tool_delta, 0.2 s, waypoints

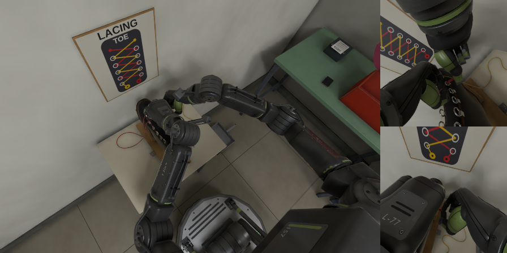R -19 636 344, -30 87 -38, -56 16 81, 0, tips 17 38 106, 19 51 107, 6 43 68, -10 41 60, -22 41 54. L -58 625 325, -33 93 16, 41 29 -87, 7, tips 18 -31 107, 18 -63 108, 6 -44 74, -10 -40 66, -21 -39 59. Base. Camera 800, 10 90 42, 99 -11 0

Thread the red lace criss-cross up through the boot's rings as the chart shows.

R454489460492488501500t500502499i500498499m500500499r500500499l500500500 L499499498500500500501t500500501i500500500m500500500r500500499l501500499 B500500500
